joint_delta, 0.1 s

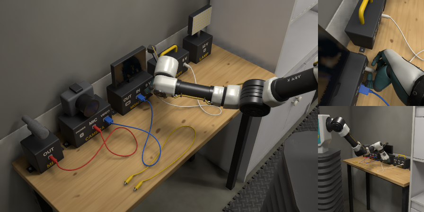R joints 29 24 61 -4 -80 138, 528 -534 42, 60 -4 -80, -61 -67 -42, 14, tips 17 27 106, 17 67 108, 7 44 68, -10 41 60, -22 40 54. Torso joints 450. Base. Camera 450 555 1018, 3 -72 -69, -100 -5 1

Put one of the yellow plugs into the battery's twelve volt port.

R500500500500500500499t500501499i500499500m500499505r500499505l501499504 B500500500
